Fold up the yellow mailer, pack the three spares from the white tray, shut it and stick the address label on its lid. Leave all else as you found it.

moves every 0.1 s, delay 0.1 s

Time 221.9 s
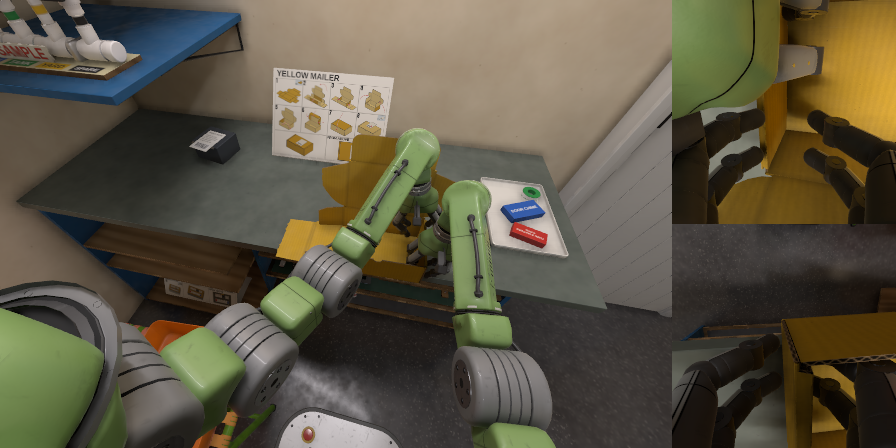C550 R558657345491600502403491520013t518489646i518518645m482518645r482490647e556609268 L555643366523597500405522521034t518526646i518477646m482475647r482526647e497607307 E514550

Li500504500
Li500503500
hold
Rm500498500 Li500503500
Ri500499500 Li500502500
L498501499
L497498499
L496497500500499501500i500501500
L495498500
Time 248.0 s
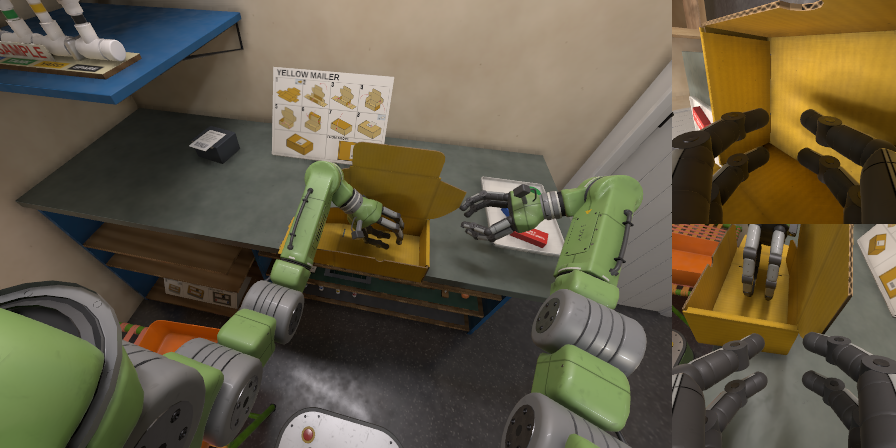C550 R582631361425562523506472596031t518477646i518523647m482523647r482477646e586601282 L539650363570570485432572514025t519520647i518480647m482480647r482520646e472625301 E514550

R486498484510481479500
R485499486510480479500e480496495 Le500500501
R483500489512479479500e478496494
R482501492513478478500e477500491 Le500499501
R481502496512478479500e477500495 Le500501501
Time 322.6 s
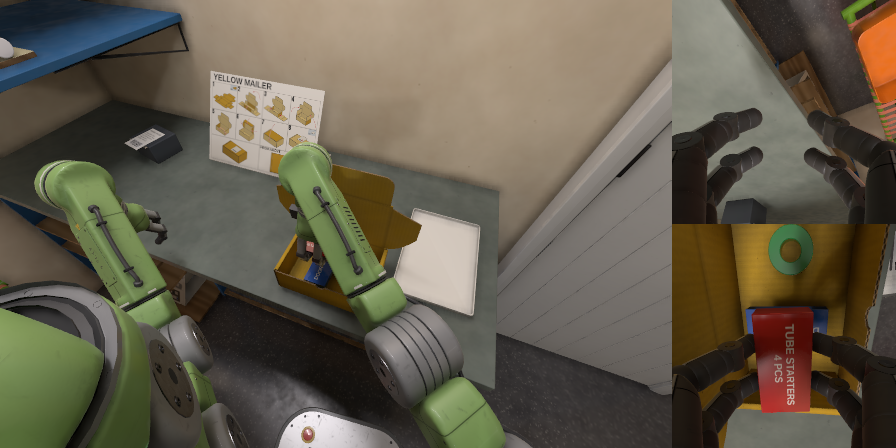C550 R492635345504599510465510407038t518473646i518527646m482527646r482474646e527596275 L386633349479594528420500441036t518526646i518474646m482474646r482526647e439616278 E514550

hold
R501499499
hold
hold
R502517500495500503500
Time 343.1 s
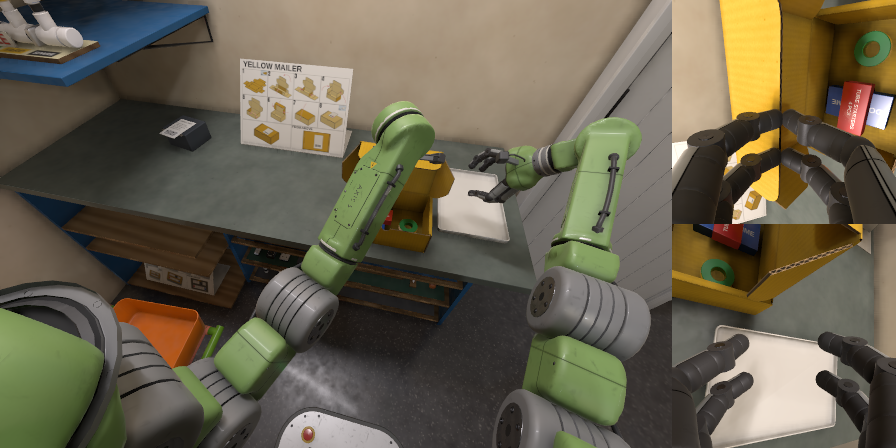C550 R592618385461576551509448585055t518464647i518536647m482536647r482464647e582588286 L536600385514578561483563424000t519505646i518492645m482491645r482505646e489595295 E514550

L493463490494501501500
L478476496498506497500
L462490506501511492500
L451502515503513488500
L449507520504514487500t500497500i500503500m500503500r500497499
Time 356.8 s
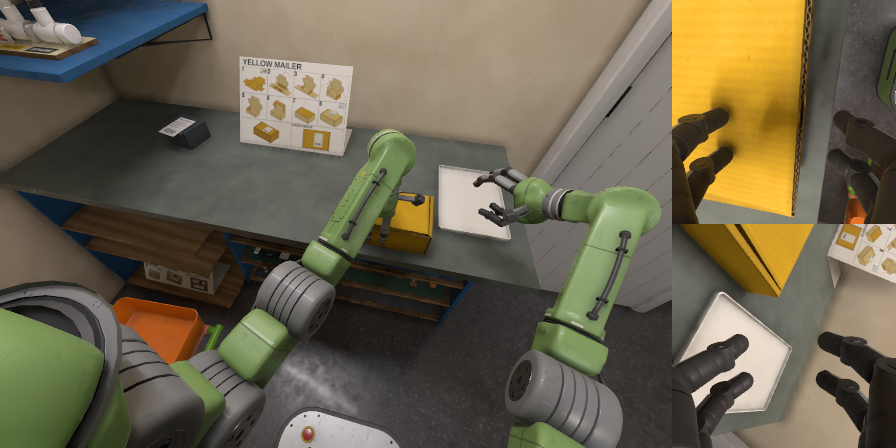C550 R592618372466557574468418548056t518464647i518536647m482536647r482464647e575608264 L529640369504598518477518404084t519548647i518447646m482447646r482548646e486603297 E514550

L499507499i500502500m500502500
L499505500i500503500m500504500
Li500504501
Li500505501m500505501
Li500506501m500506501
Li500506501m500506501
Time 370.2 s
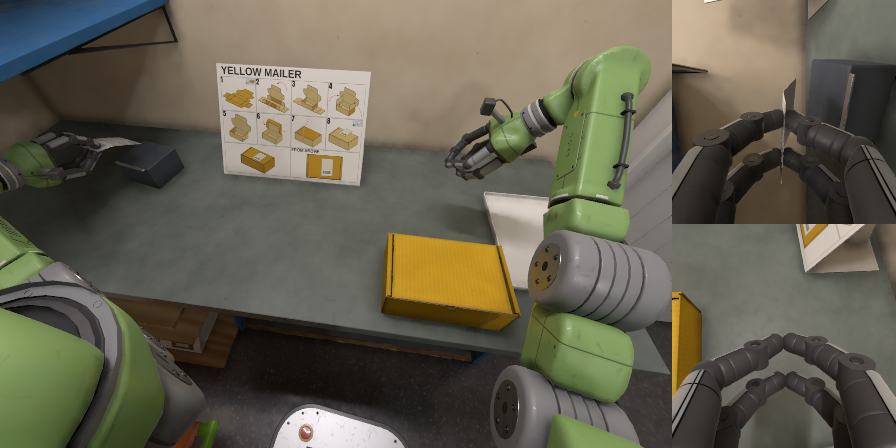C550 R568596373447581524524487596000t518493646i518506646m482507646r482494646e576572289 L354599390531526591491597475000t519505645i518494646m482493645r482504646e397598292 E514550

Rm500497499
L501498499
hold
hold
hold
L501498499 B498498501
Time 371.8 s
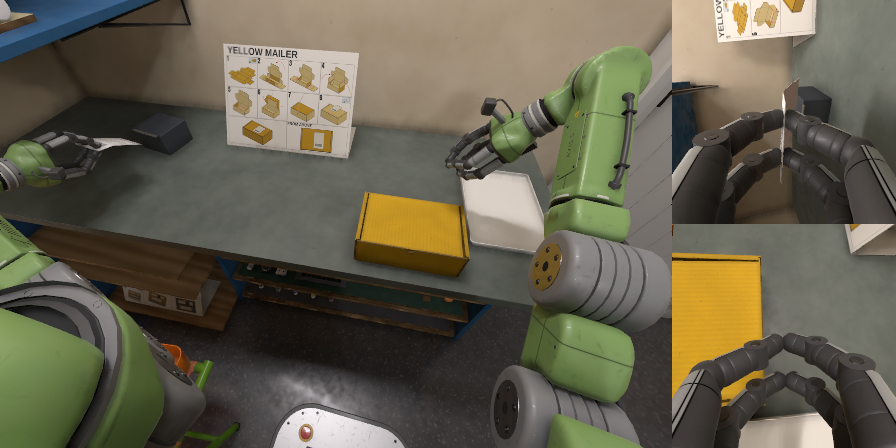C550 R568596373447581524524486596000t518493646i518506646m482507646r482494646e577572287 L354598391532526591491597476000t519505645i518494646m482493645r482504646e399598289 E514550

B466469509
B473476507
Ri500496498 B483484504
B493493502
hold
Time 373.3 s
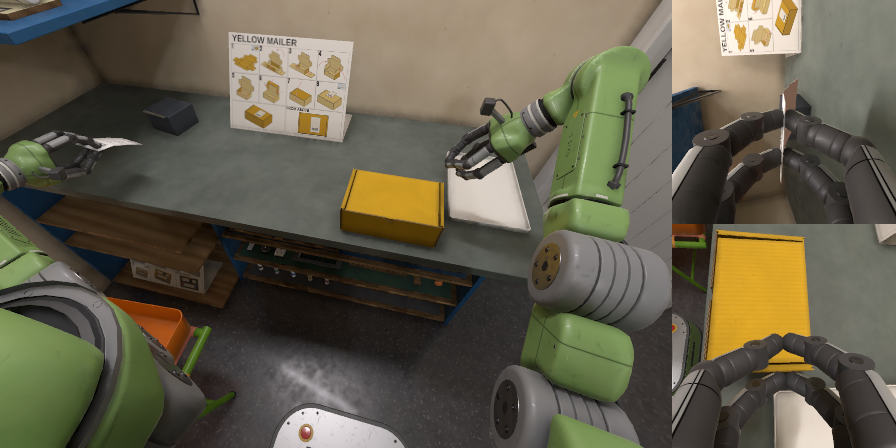C550 R567597373447581524524488596000t518493646i518506646m482507646r482494646e576572292 L355598391531526591491597476000t519505645i518494646m482493645r482504646e400600291 E514550

R486516520490499501500i500497499e497494531 L554500498500498500500
R494507508496500500500e498502514 L556500499
L556498497501499500500
L556497495
L555499496
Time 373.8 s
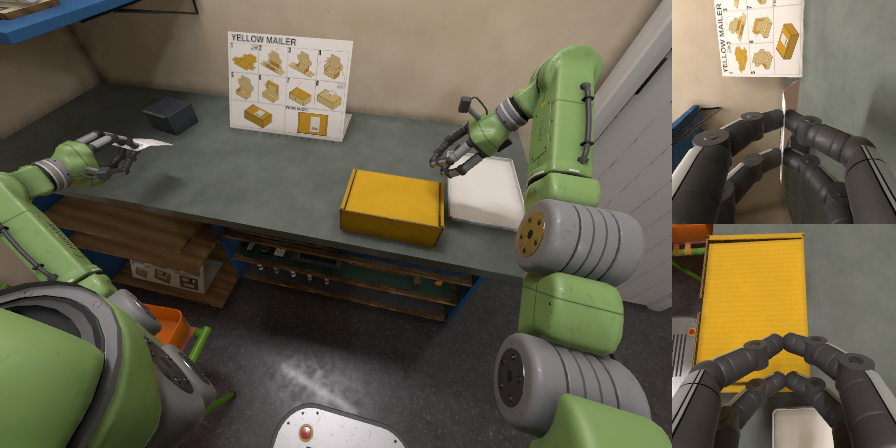C550 R562602379445583512522500597000t518493646i518506646m482507646r482494646e575570300 L383598390528526592492597475000t519505645i518494646m482493645r482504646e420617286 E514550

R501499499 L556499498500500499500
L556500499500499499500
L556499498500499500500
L556499497500499500500
L555499497
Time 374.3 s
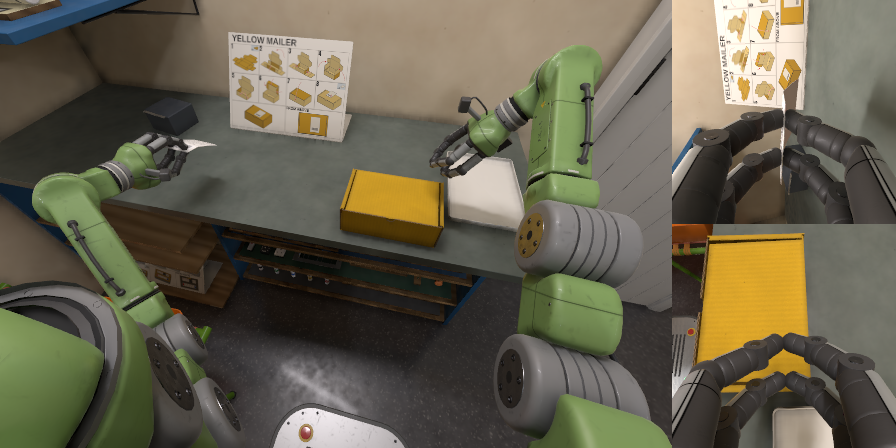C550 R562602380445583513523500597000t518493646i518506646m482507646r482494646e575570300 L412598389526526593493597475000t519505645i518494646m482493645r482504646e437625280 E514550

L555499497501499500500
L555499497
L555499497500499500500
L554499497
L553499496500499499500
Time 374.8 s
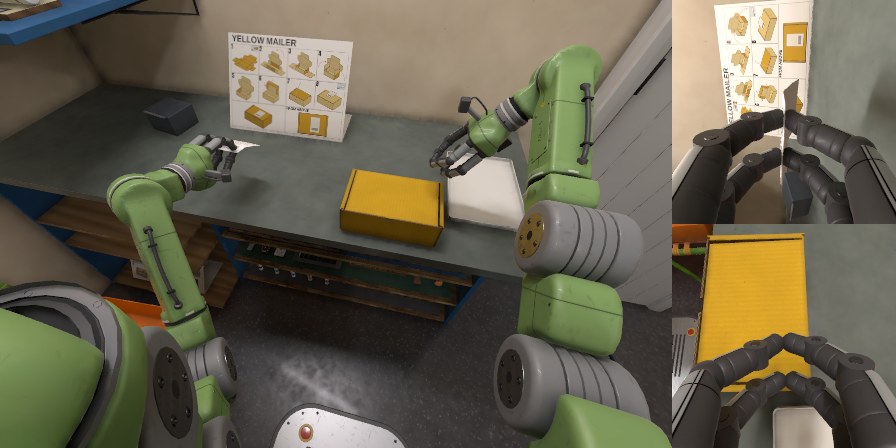C550 R562602380445583513523500597000t518493646i518506646m482507646r482494646e575570300 L441598389523526594493597475000t519505645i518494646m482493645r482504646e450629272 E514550

L551500494
L549501492
L547501490
L545501489
L544502488500500500500
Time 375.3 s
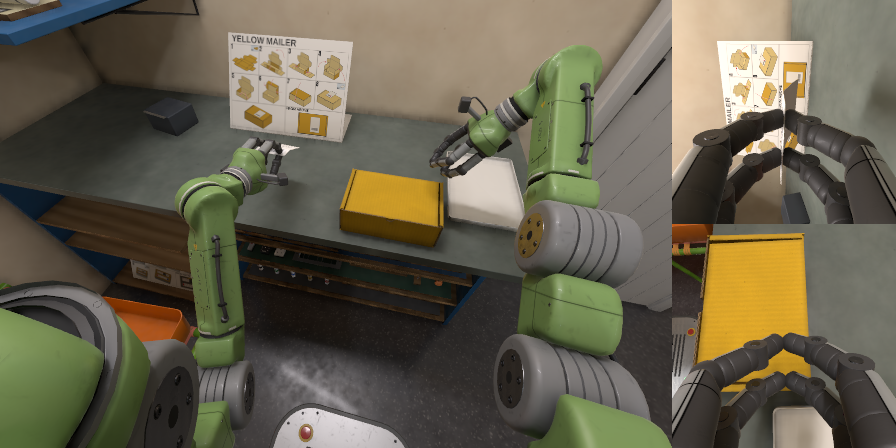C550 R562602380445583513523500597000t518493646i518506646m482507646r482494646e574570300 L470599385522526594494597475000t519505645i518494646m482493645r482504646e457631266 E514550

L543502487
L543502486
L542502486
L542502486
L542501486
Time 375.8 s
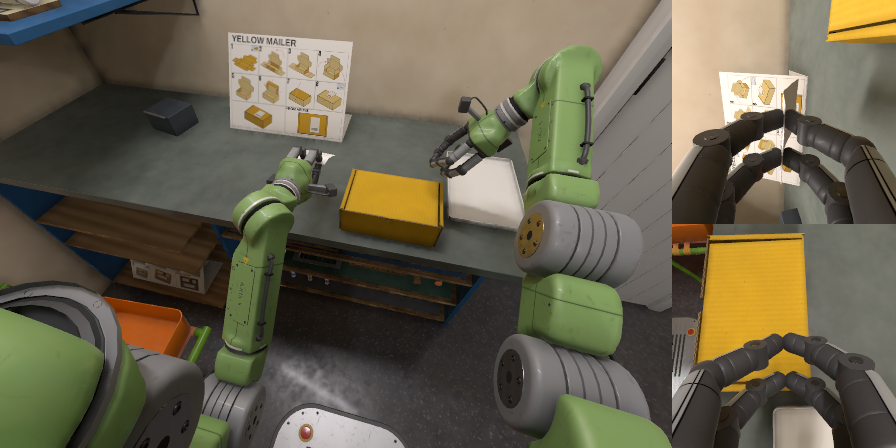C550 R562602380445583513523500597000t518493646i518506646m482507646r482494646e574570300 L493600379522526594494597475000t519505645i518494646m482493645r482504646e460631262 E514550

L542502486
L543502486500501500500e510503505
L543502486
L542501487
L542501487
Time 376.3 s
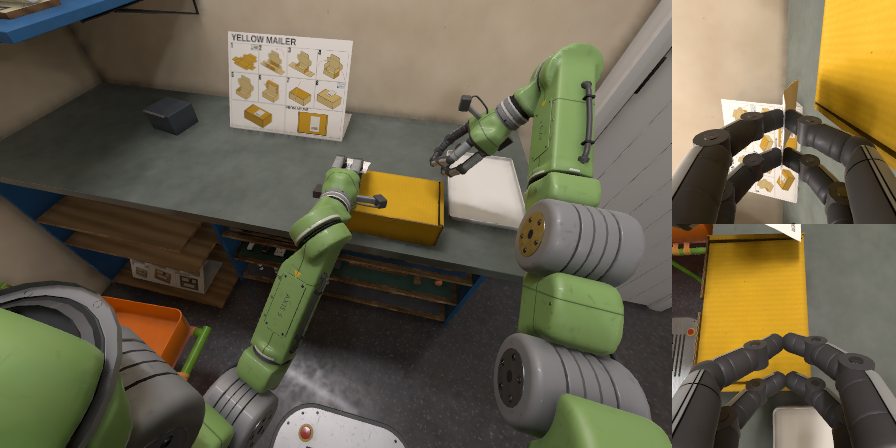C550 R562601380445583513523500597000t518493646i518506646m482507646r482494646e574569300 L514600372522526594494597475000t519505645i518494646m482493645r482504646e465631264 E514550

L542502486
L542502486
L539504488
L534506492
L522510499
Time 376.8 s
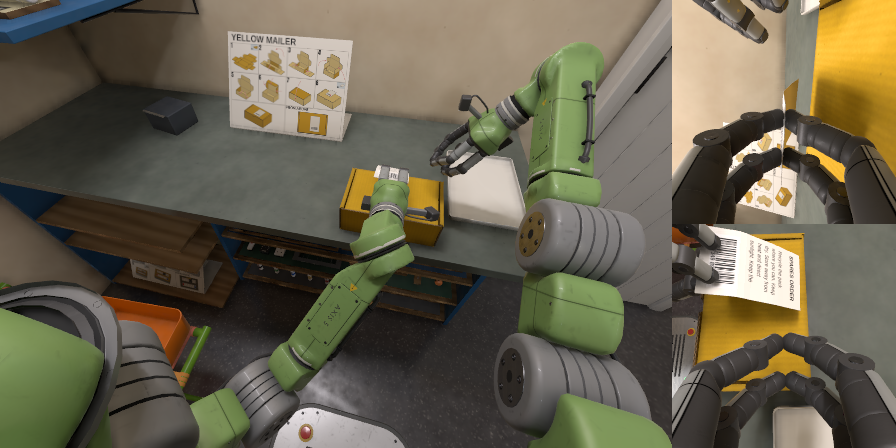C550 R562601380445583513523500597000t518493646i518506646m482507646r482494646e574569300 L536602366522526594494597475000t519505645i518494646m482493645r482504646e474630267 E514550

L509514505t500485491i500521488m500521489r500477486
L501514504
L498510499
Ri500496498 L498507496498501500500
R498500499 L498506495496500501500
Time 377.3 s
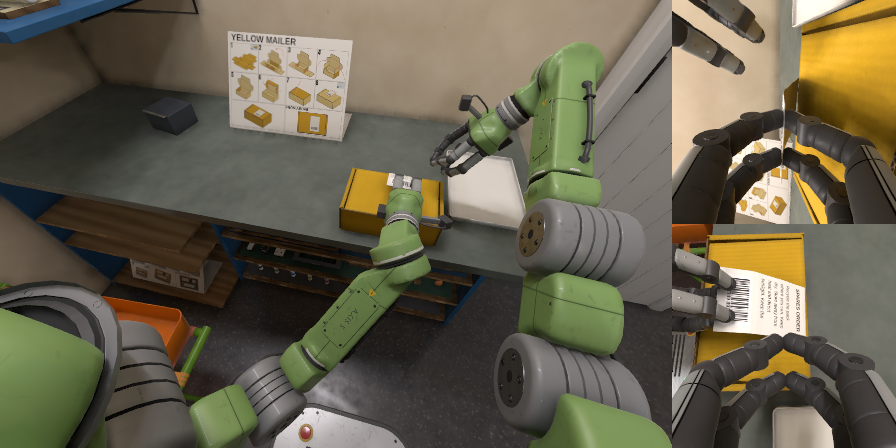C550 R562601380445583513523500597000t518493646i518506646m482507646r482494646e574569300 L540609367522526594494596474000t519505645i518494646m482493645r482504646e474631266 E514550

R487504502 L498506496494500502500
R472510506 L499506497493500502500
R463513509 L499505498493500502500
R461513509 L498503498493500501500
R467515507 L499502498493500501500
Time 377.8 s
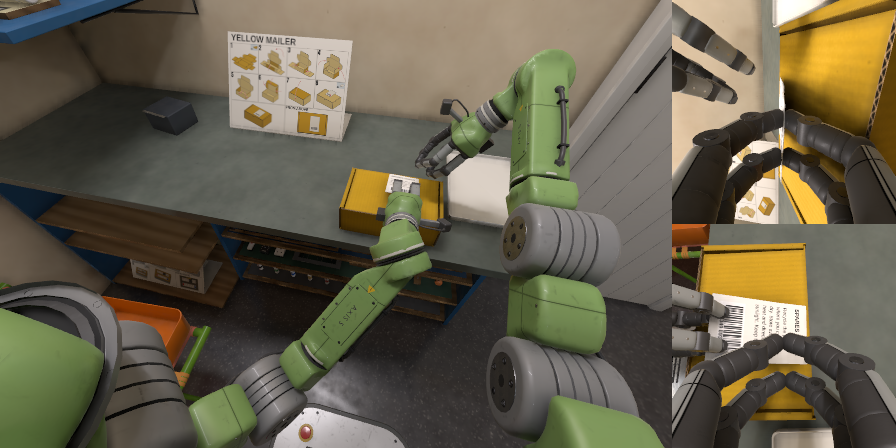C550 R550605383445583512523500597000t518493646i518506646m482507646r482494646e567574302 L540612366521537590491593464000t519505645i518494646m482493645r482504646e475629268 E514550

R475516505 L500501498495500501500
R485517502i500497499 L500500499497500501500
R494516500
R499513499
R500510499
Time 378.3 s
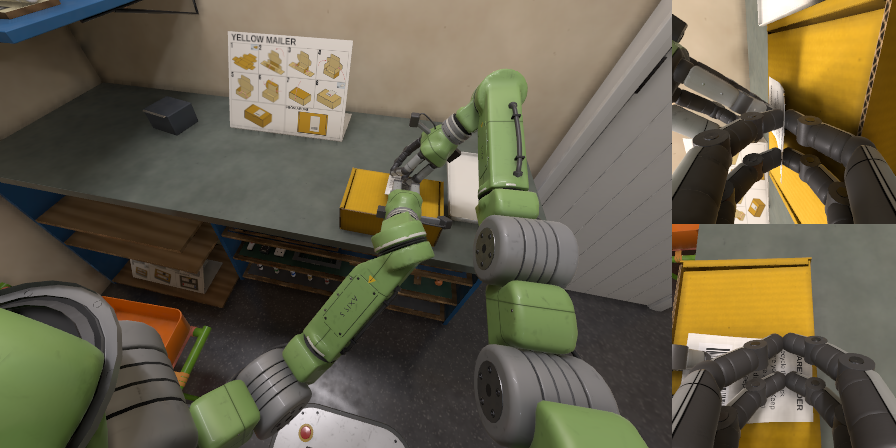C550 R541614385445583513523500597000t518493646i518506646m482507646r482494646e564580302 L540613365521544588490590458000t519505645i518494646m482493645r482504646e477628269 E514550

R500510499
R500510499
hold
Rr500504499
hold
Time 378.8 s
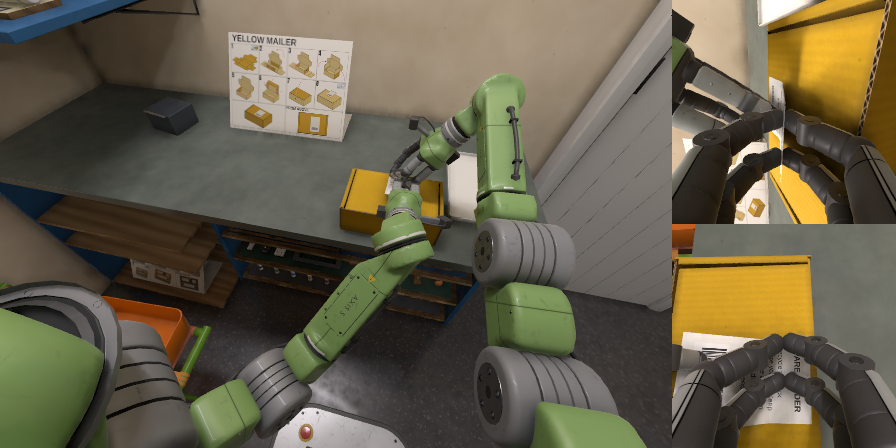C550 R541614386446583514523499597000t518493646i518506646m482507645r482494646e564580303 L540613366521544588490590458000t519504645i518494646m482493646r482504646e477628270 E514550

hold
Rr500504499 Lt500491496i500514494m500513494r500486493
Lt500499499i500503499m500502499r500497499
Lt500501500i500499500m500499500r500501500
Lt500501500i500499500m500499500r500501500
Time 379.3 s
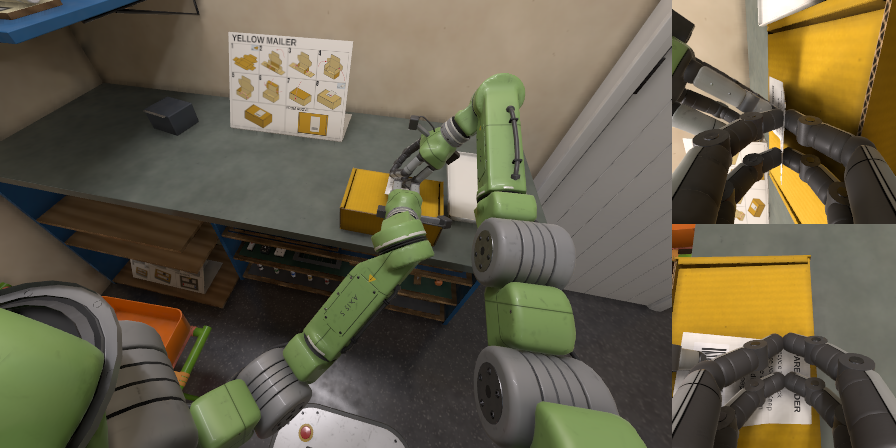C550 R541614386446583514523499597000t518493646i518506646m482507645r482494645e564580303 L540613366521543588490590458000t519506646i518493646m482492646r482505647e477628270 E514550

Lt500502500i500498500m500498500r500502500
Li500497500m500498500r500502500
Rr500503499 Lt500508500i500493500m500493500r500510499
Lt500509500i500493500r500512499
Lt500510500r500511499
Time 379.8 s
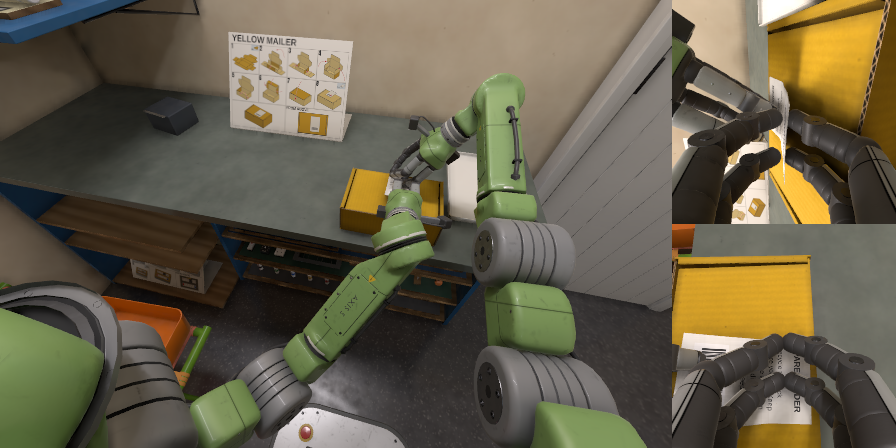C550 R541614386446583514523499597000t518493646i518506646m482506645r482493645e564580303 L540613366521543588490590458010t518513646i518487646m482486646r482514647e477628270 E514550

Lr500507499
Lt500506501m500499501
Lt500501500i500504499m500503499r500499499
L499503498500502501500t500492498i500513496m500512496r500489497
L498503497500508501500t500485495i500521491m500521491r500480492
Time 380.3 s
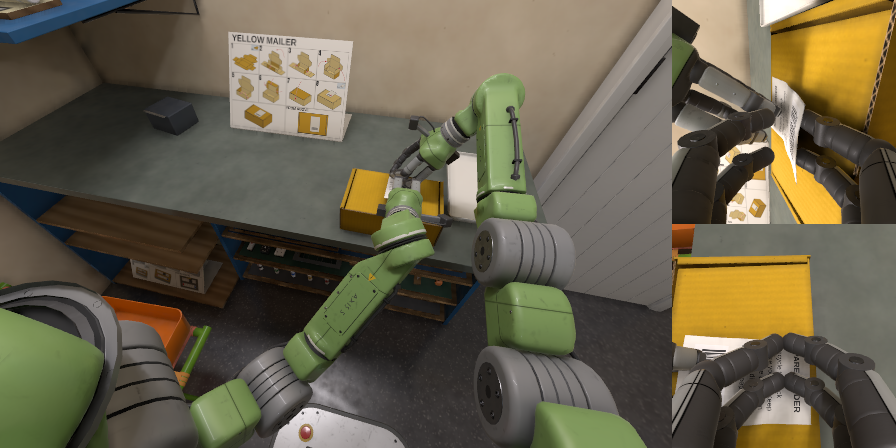C550 R541614386446583514523499597000t518493646i518506646m482506645r482493645e564580303 L540612366521543588490590458015t518517646i518487646m482486646r482516645e477628270 E514550

L497502497500513500500t500485494i500520490m500520491r500479491
Rm500499500 L496500496500515500500t500494497i500507497m500507497r500491496
L496499494500513500500t500496498i500504499m500504499r500494499
L497499492501508500500t500498499i500500501m500500501r500499501
L498499490t501499499i500498501m500498501r500502501
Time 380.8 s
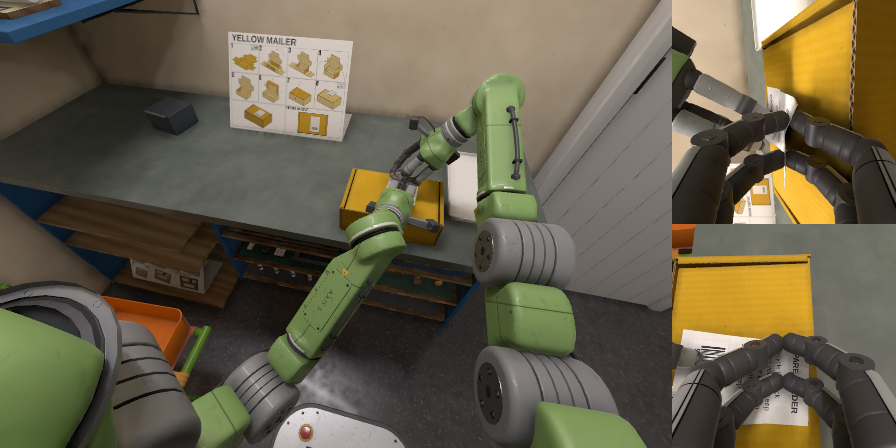C550 R541614386446583513523499597000t518493646i518506646m482505644r482492645e564580303 L539613365538544581481590460000t518511645i518497643m482495643r482508644e471629268 E514550

L498498488t501500499i500497501m500498501r500504501
L498497485t501500500i500496502m500497502r500502500
Ri500496498 L497497483t501500500i500496502m500496502r500502500
L497497482i500496501
L496497483t501500499i500497501m500497501r500501499
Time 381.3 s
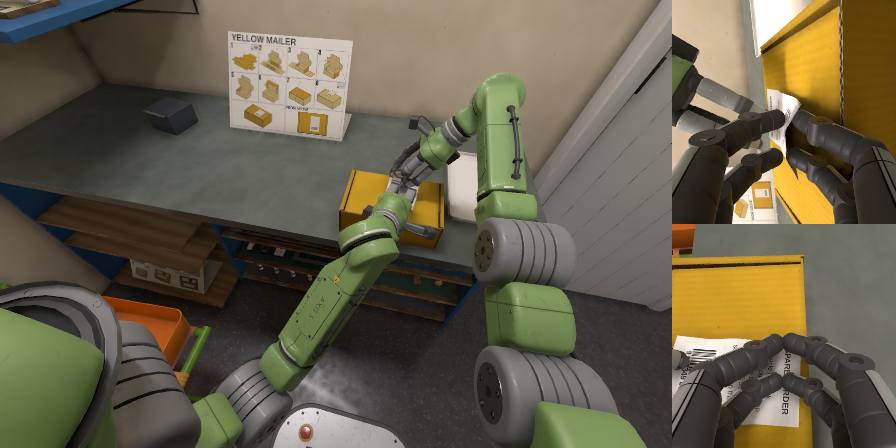C550 R541614385446583513523500597000t518493646i518506646m482505644r482492645e564580303 L538613360539543581480590461007t518514647i518491645m482490646r482512647e468630264 E514550

L496496484
L497496487
L498497491i500499500m500499500
R500509499 Lt500502501i500494501m500495501r500504501
L500500499r500505501
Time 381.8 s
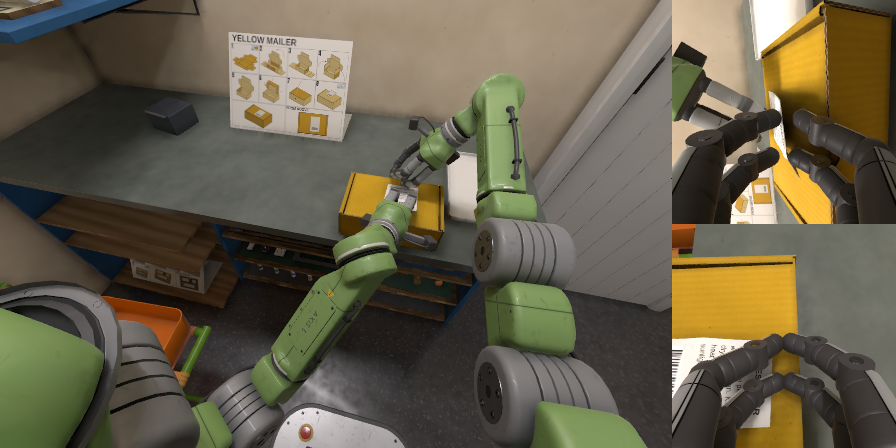C550 R541614386446583513523499597000t518493646i518506646m482506644r482493645e564580304 L537612354540543581480590461009t519514646i518489646m482488646r482512646e466630262 E514550

L500500500m500496500
Rr500503500 Li500498500r500503500
Lr500502500
Rm500500501
Ri500497499m500501500 L499501501
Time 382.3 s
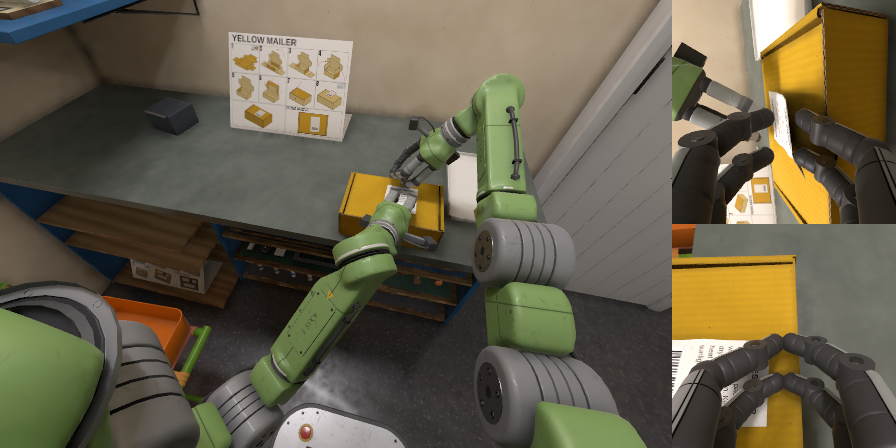C550 R541614386446583514523499597000t518493646i518506646m482506644r482493645e564580304 L537612354540543581480590461016t519516647i518484647m482484646r482518647e466630262 E514550

L499502502
Rr500502500 Lr500499500
hold
Lr500499500
Lr500499500
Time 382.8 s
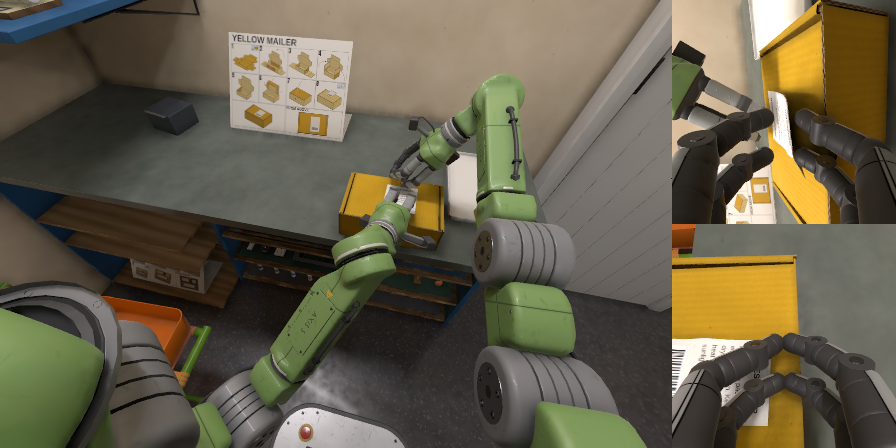C550 R541614386446583513523499597000t518493646i518506646m482506644r482494644e564580304 L537612355540543581480590461016t519516647i518484647m482484646r482517647e466630262 E514550

R500506499 Lr500499500
R500498499 Lr500499500
R500492497
R499488491
R497489484 L500499499
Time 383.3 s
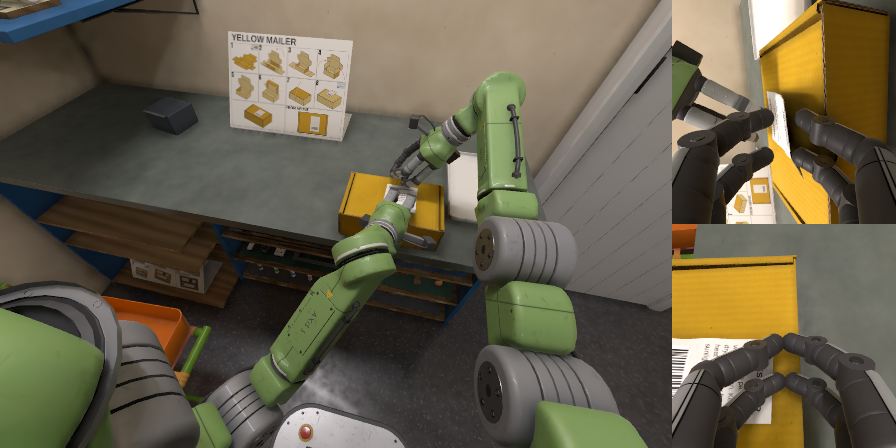C550 R541613384446583513523500597000t518493646i518506646m482508645r482494645e564579301 L536612354540544581480590461016t519516647i518484647m482484646r482515646e466630261 E514550

R496494479m500498500 L500499500
R496498480 L500499502
R498500488r500502499 L501499504
Rr500503499 L501499503r500501500
Rm500498499
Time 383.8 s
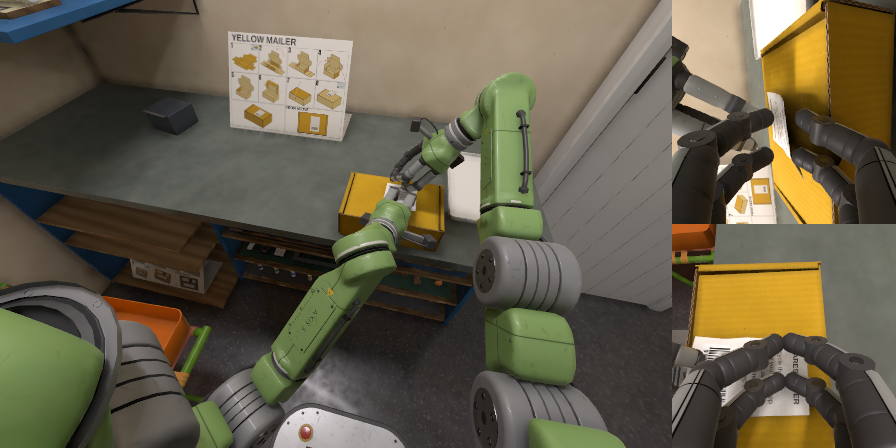C550 R540611377446583513523499597000t518493646i518506646m482508645r482494645e563581296 L537612356540543581480590461016t519516647i518484647m482484646r482515647e467630262 E514550

L499499500
Rm500497499 L499499499
hold
hold
Rr500503499
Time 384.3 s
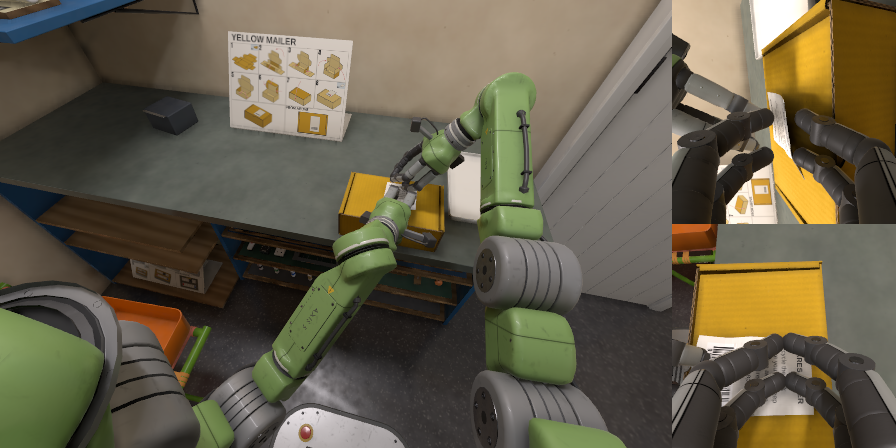C550 R540611377445583513523500597000t518493646i518506646m482507645r482494645e563581296 L537612356540543581480590461016t519516647i518484647m482484646r482516647e467630262 E514550

R500500499 L500500498
Ri500496498
hold
L499499499
R500500499m500497499
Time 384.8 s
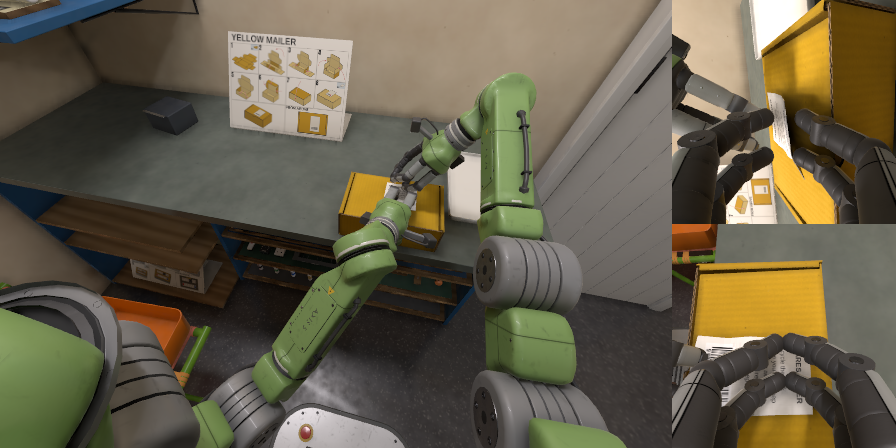C550 R540611377445583513523500597000t518493646i518506646m482507645r482494645e563581296 L537612356540543581480590461016t519516647i518484647m482484646r482516647e467630262 E514550

hold
hold
R503498500497508498500t500501499i500499499m500498499r500502499 L501500501r500499500
R507496502493519494500t500495500i500505500m500503500r500497500 L502499503
R508494504490526492500t500490500i500510501m500507501r500492501 L503499504
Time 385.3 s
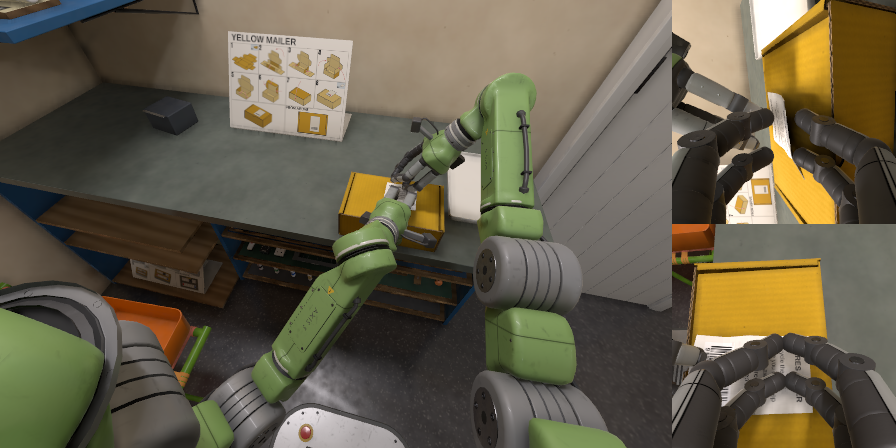C550 R541611377448584514531503595000t518493646i518507646m482507645r482494645e562580295 L537612356540544581480590461016t519516647i518484647m482484646r482516647e467630263 E514550

R508494504490528492500t500491501i500510501m500507501r500492501 L502499504
R507495503490528492500i500506501 L501499503
R505497501490527492500t500499500
R502498499490527492500t500501500
R499498498490527492500i500499500 L500500499r500501500
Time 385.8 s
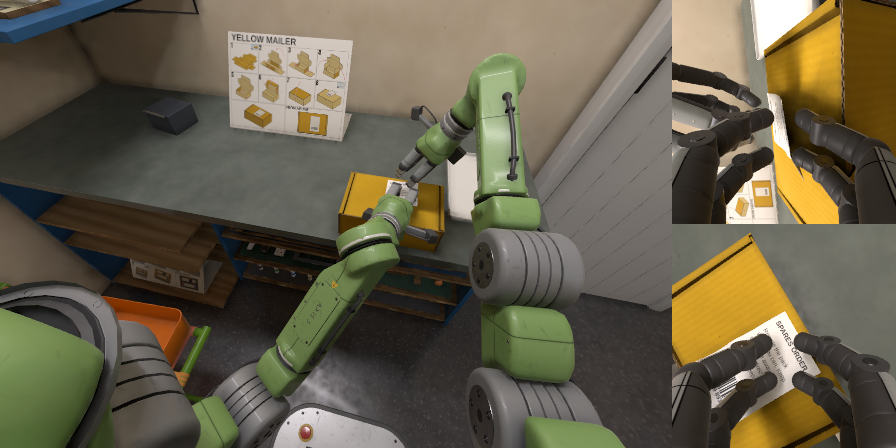C550 R546609380470594518574511566017t518484646i518516647m482515646r482486646e558574295 L538611358540544581480590461016t519516647i518484647m482484646r482515647e468629264 E514550

R496499496489527492500
R495500495490527492500t500501500
R493501495493528492500
R492502494496528493500i500499500m500499500
R493505491498524494500t500501500
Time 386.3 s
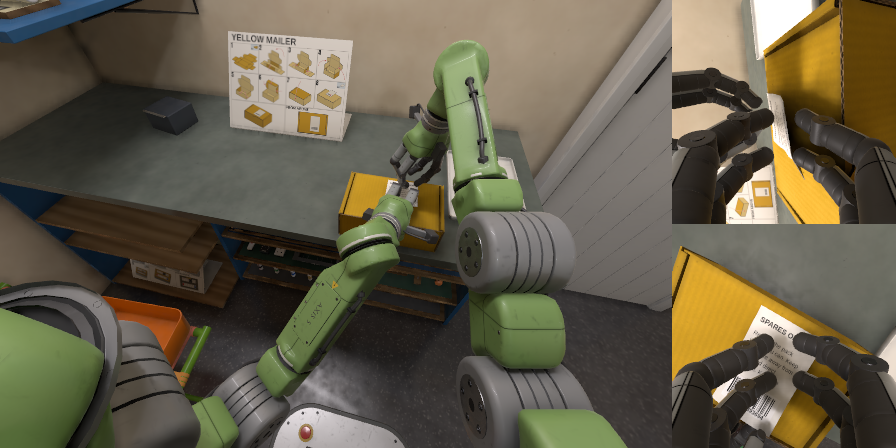C550 R544609378491599512598506520014t518485646i518515647m482515646r482485646e551569296 L538612358540543581480590461016t519516647i518484647m482484646r482516647e468629264 E514550

R494508489498520496500r500501500
R496507492499513498500
hold
hold
R499505500493499500500 Lr500499500
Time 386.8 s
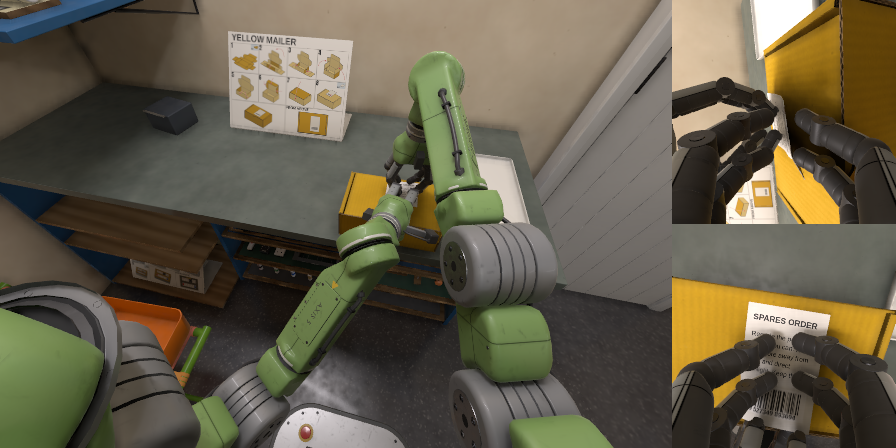C550 R542612375499599511600501494013t518486646i518514647m482514646r482486646e548571294 L538612358540543581480590461016t519516647i518484647m482484646r482516647e468629264 E514550

R498510500488499499500
R498510501492500499500e498501517 Le500499501
R499509500e499509506
R500509498500500500500e500513502 Le501500501
R500510497r500499500e500513501 Le501499501
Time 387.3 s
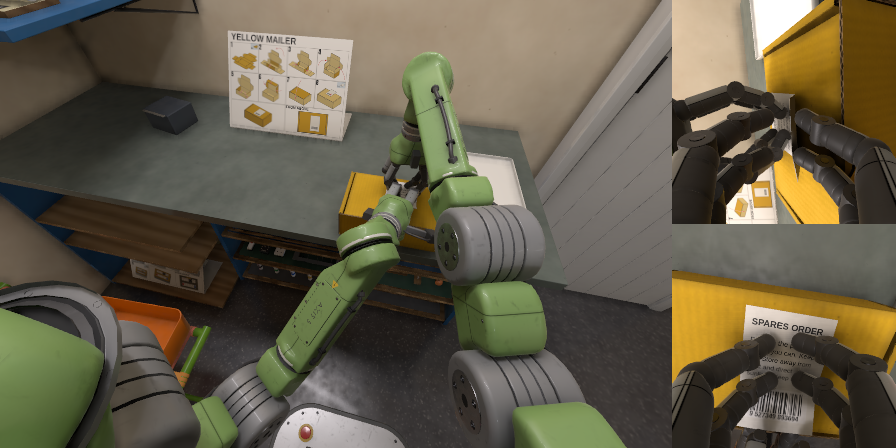C550 R542616375500600500600500495012t518486646i518514646m482514646r482487646e548571300 L538611358540544581480590461016t519516647i518484647m482484646r482517647e468629264 E514550

hold
R500510498t500500501r500499501 Lr500497498
hold
Rt500501499i500497499m500497499r500502499 Lr500496498
Rt500505498i500491497m500491497r500508497
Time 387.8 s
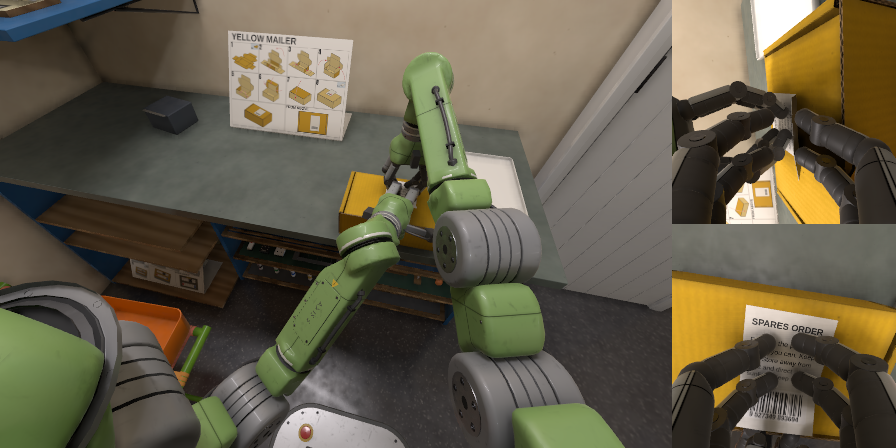C550 R542616376500600501600500495012t518487646i518514646m482514646r482487646e548572301 L538611359540543581480590461016t519516647i518484647m482484646r482518647e468629264 E514550

Lr500496498
Rt500506498i500491497m500490497r500508497 L499499498
Rt500505499i500494498r500506498 L497498489
Rt500502500i500498499m500497499r500503499 L496496482
Rt500500501i500502501m500500501r500500501 L497497486r500501501
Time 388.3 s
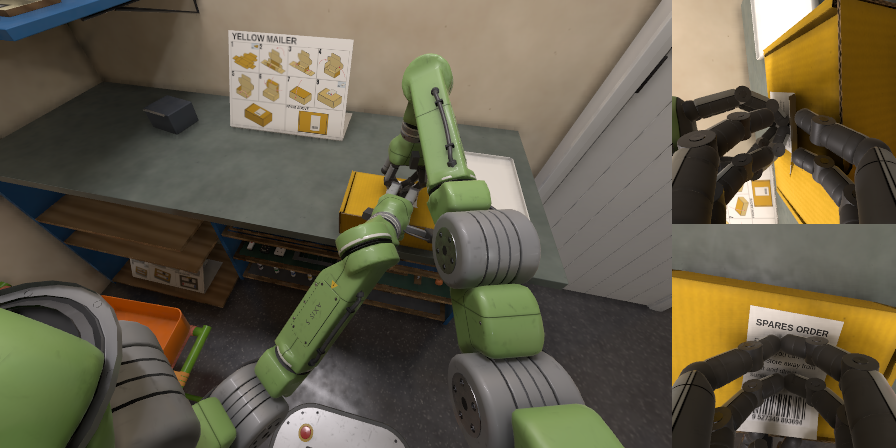C550 R541616375500600501600500495000t518491644i518505643m482506644r482493644e548572300 L537610356540543581481590461016t519516647i518484647m482484646r482514645e467629262 E514550

Rt500499501i500504501m500502501r500498501
Rt500498502i500504502m500504502r500497502
Rt500497502i500504502r500496502
Ri500504502m500505502r500496502
Rt500497502r500496502
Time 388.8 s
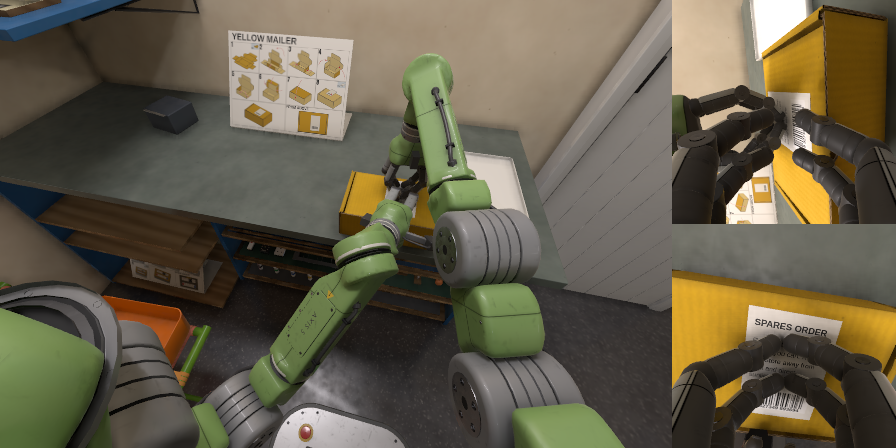C550 R541616376500600501600500495002t518490644i518508644m482507644r482492644e548572301 L537610353540543581480590461016t519516647i518484647m482484646r482516646e466629262 E514550

Ri500504502m500505502r500495502 L502500500
Rt500497502i500505502
hold
hold
R502504498t500496502i500505502m500506502r500495502 L484491500493500502500t500505500i500495500m500495500r500506500
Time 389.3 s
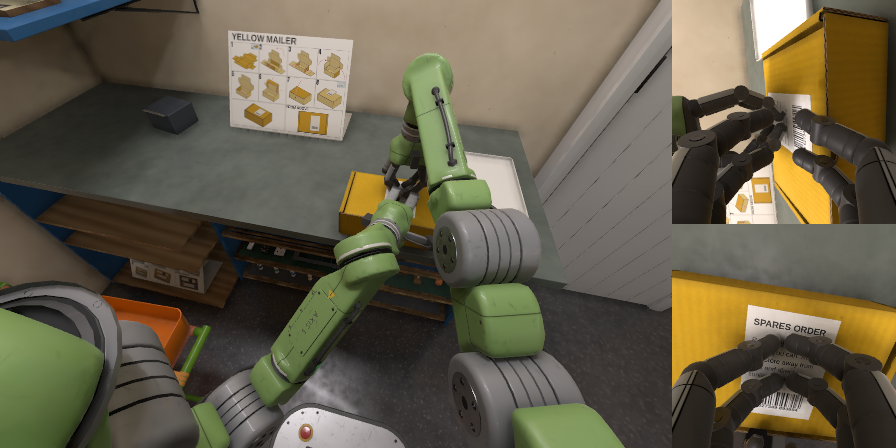C550 R541616376500600501600500495003t518490645i518509645m482509645r482491645e548572301 L537610354540543581480590461016t519516647i518484647m482484646r482516646e467629262 E514550

R502499498t500491502i500510502m500510502r500490502e500501502 L467483501486500503500t500511500i500489500m500489500r500511500e502490505
R501495499t500486502i500514502m500514502r500486502e500503502 L457484507485500503500t500515499i500485500m500485500r500516500e501480514
R500492499t500487501i500514501m500513501r500486501 L453490514486501504500t500512499i500487500m500488500
R501493500t500492500r500491500 L451495517489503508500
R501497501 L452500517493507512500t500502500
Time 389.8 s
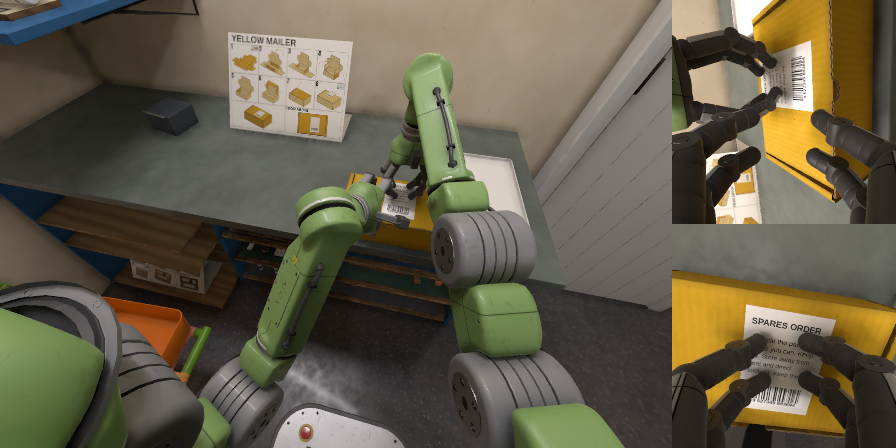C550 R542616375500600499600500495032t518476647i518523647m482523647r482477647e548573301 L518607357538562569475578443047t519532646i518469647m482469647r482531647e465621268 E514550

R501499502 L459502514498513518500i500499500
R501501501 L466504511502517522500m500499500
R501503500 L473505508504519523500
R501506499 L478505506506519523500
R501510498 L481505504507519523500
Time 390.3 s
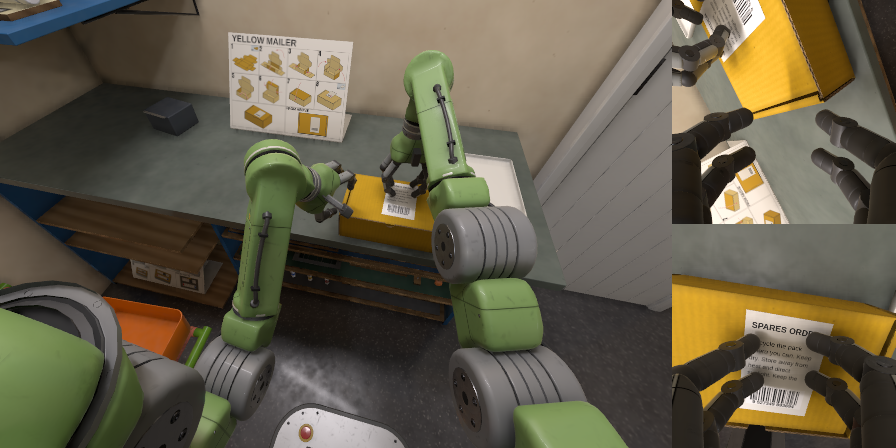C550 R542616376500600499600500495037t518474647i518526647m482526647r482474647e548573302 L498609363531574560435562456050t519533646i518467647m482467646r482533647e463617274 E514550

R500511498 L483505503507520522500
R500510498 L484506503507520522500
L485506504507520522500
L486506504507520522500
R500508499 L486506504507520522500
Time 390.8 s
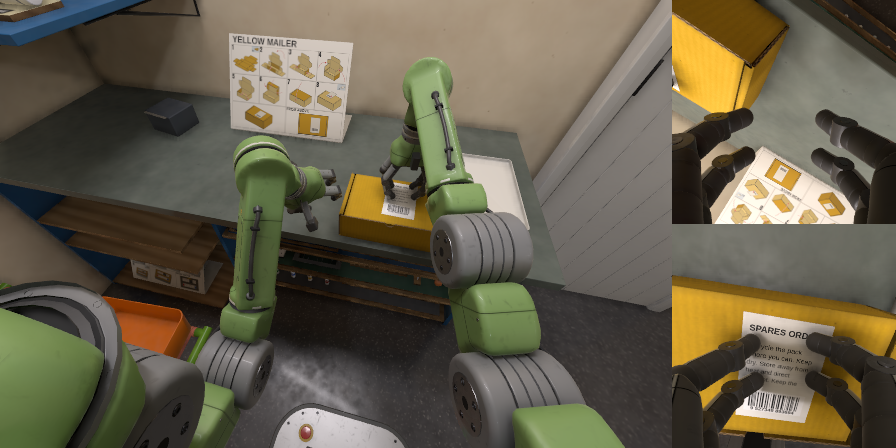C550 R543618377501600501600499495036t518474646i518526646m482526647r482474646e548575302 L488613366521577560404528497050t519533646i518467647m482467646r482533647e463620277 E514550

R500503499 L487507504508520522500e500511503
R500497498 L488506503507518520500
R499492495 L492503501504511513500
R498489490 L497499499502504505500
R496492481
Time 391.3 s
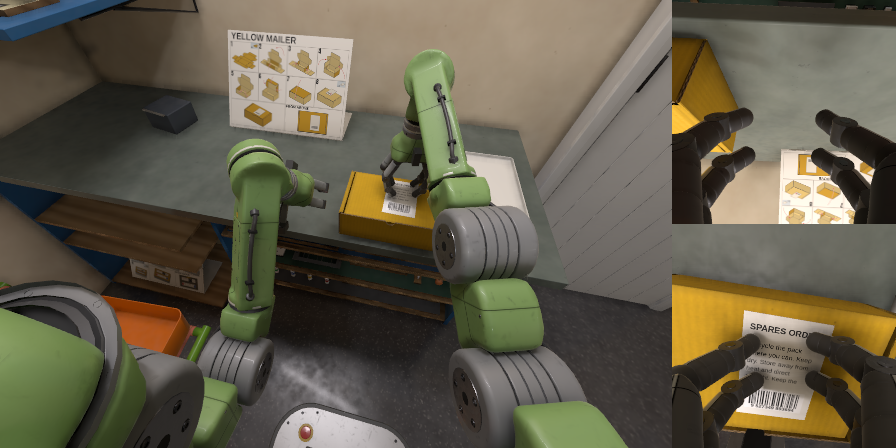C550 R542614375500600500600500495037t518474647i518526647m482526647r482474647e548571300 L483614367515577562403500524050t519533646i518467647m482467646r482533647e462622276 E514550

R495497477
R496503481
R498509488
R500513494
R500513498
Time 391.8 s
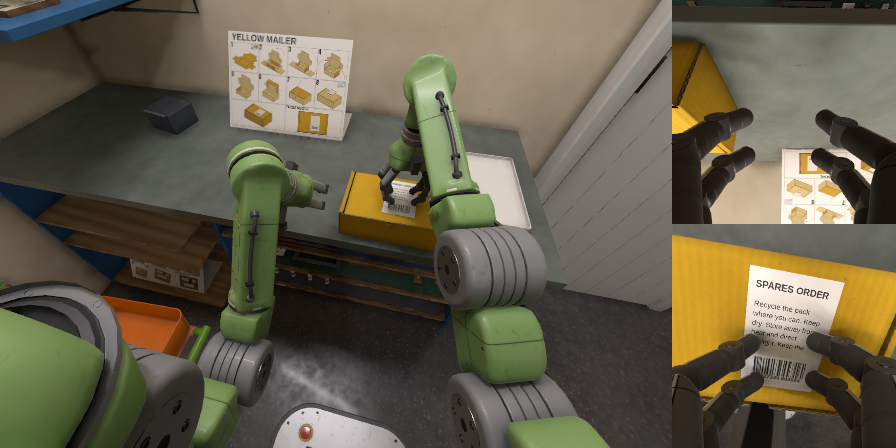C550 R540616367500600500600500495037t518474647i518526646m482526647r482474647e547575293 L483614367515577562403500524050t519533646i518467647m482467646r482533647e462622277 E514550

R500509499
hold
hold
hold
hold
R500502499t500502500i500498501m500497500r500503500
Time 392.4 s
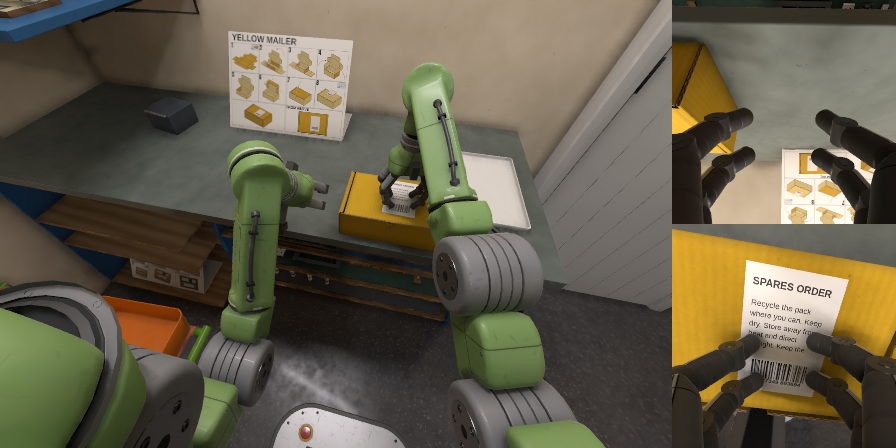C550 R540616368501600501600499495037t518474646i518526646m482526647r482474647e547576294 L483614367515577563403500523050t519533646i518467647m482467646r482533647e463622277 E514550

R500497499t500508500i500493501m500491500r500508500
R500493499t500512500i500489500m500488500r500512500
R500491498t500512500i500488500m500488500r500512500
R500493498t500503499i500493498m500494498r500506498
R500496498t500513495i500480492m500480492r500519492
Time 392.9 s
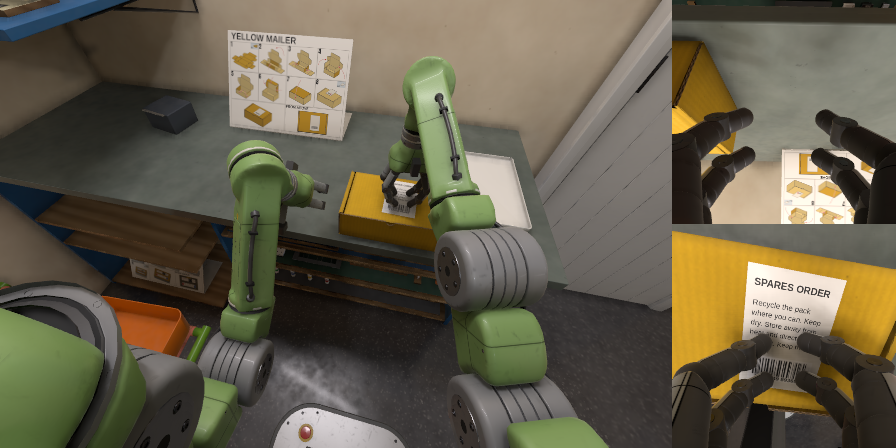C550 R540614367500600500600500495013t518486646i518516647m482514647r482486647e547572293 L483614367515577562403500523050t519533646i518467647m482467646r482533647e462622276 E514550

R500500499t500503500i500496500m500497500r500503500
R501502499e500506502 Le500499501
R501504499t500502500i500496500m500495499r500505499
R501505499t500513493i500481490m500480489r500520490
R500508499t500501499i500497499m500497499r500502499
